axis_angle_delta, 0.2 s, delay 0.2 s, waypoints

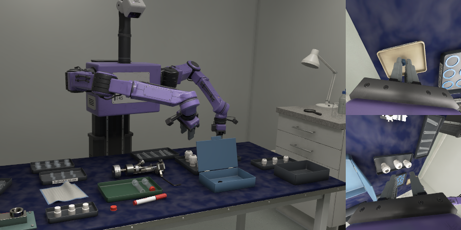R 436 123 187, -50 37 -78, -87 -22 45, 36. L 204 505 28, 0 0 -100, 87 -50 0, 13. Base. Camera 1720 -790 581, -82 53 -20, 54 84 4

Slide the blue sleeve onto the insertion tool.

right position: -0.1 -1.0 -0.2; rotation: -0.02 -0.69 -0.73 0.5; gripper: 2.7
left position: 1.2 -0.6 4.6; rotation: -0.90 -0.30 0.31 0.5; gripper: 1.0
base: 0.0 0.0 0.0
